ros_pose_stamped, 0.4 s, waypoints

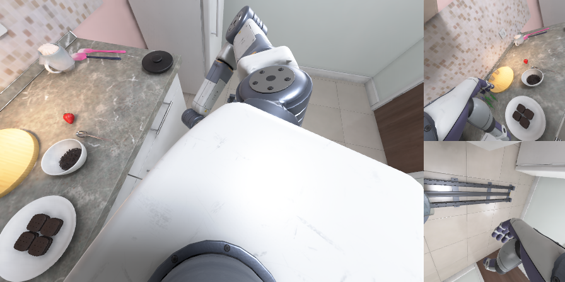R 171 -341 761, -84 -9 -53, 45 -66 -60, 50, tips 15 14 125, 21 79 125, 4 79 125, -12 80 122, -27 82 110. L 410 252 1206, 10 -2 -99, -98 20 -10, 96, tips 15 12 123, 21 -106 124, 4 -106 125, -13 -107 122, -28 -104 102. Base. Head -60 66. Camera 79 -52 1388, 20 -35 -91, -87 -50 0
right_pose: {position: {x: 0.1711, y: -0.3412, z: 0.7606}, orientation: {x: -0.789, y: -0.381, z: 0.455, w: 0.161}}
right_gripper: {position: 0.0502}
right_thumb: {thumb_x: 0.0154, thumb_y: 0.0141, thumb_z: 0.1248}
right_index: {index_x: 0.0206, index_y: 0.0791, index_z: 0.1251}
right_middle: {middle_x: 0.0042, middle_y: 0.0795, middle_z: 0.1252}
right_ring: {ring_x: -0.0124, ring_y: 0.0800, ring_z: 0.1216}
right_little: {little_x: -0.0274, little_y: 0.0816, little_z: 0.1096}
left_pose: {position: {x: 0.4105, y: 0.2516, z: 1.2061}, orientation: {x: -0.633, y: 0.773, z: -0.039, w: 0.032}}
left_gripper: {position: 0.0960}
left_thumb: {thumb_x: 0.0151, thumb_y: 0.0120, thumb_z: 0.1231}
left_index: {index_x: 0.0211, index_y: -0.1057, index_z: 0.1242}
left_middle: {middle_x: 0.0040, middle_y: -0.1062, middle_z: 0.1253}
left_ring: {ring_x: -0.0125, ring_y: -0.1069, ring_z: 0.1215}
left_little: {little_x: -0.0281, little_y: -0.1044, little_z: 0.1022}
base: {forward: 0.0000, left: 0.0000, turn_left: 0.000}
head: {pan: -1.047, tilt: 1.150}

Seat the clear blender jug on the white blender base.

right_pose: {position: {x: 0.1141, y: -0.2997, z: 0.7459}, orientation: {x: -0.840, y: -0.094, z: 0.473, w: 0.248}}
right_gripper: {position: 0.0499}
right_thumb: {thumb_x: 0.0155, thumb_y: 0.0138, thumb_z: 0.1248}
right_middle: {middle_x: 0.0042, middle_y: 0.0790, middle_z: 0.1256}
right_ring: {ring_x: -0.0124, ring_y: 0.0799, ring_z: 0.1216}
right_little: {little_x: -0.0271, little_y: 0.0825, little_z: 0.1093}
left_pose: {position: {x: 0.4108, y: 0.2518, z: 1.2057}, orientation: {x: -0.633, y: 0.773, z: -0.039, w: 0.032}}
base: {forward: 0.0000, left: -0.0001, turn_left: 0.000}
